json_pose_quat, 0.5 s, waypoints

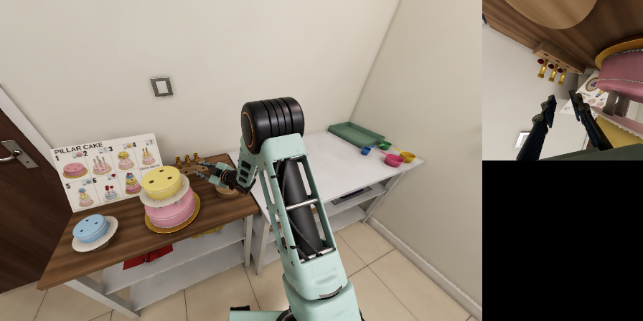R 611 333 149, 60 76 -25, -73 40 -56, 34. Base. Camera 7 135 650, 80 0 -60, 0 -100 0
{"arm": {"position": [0.611, 0.333, 0.149], "rotation": [0.607, -0.542, 0.575, 0.087], "gripper": 0.034}, "base": [0.000, 0.000, 0.000]}

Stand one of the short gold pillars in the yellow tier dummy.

{"arm": {"position": [0.702, 0.364, 0.148], "rotation": [0.466, -0.399, 0.781, 0.114]}}
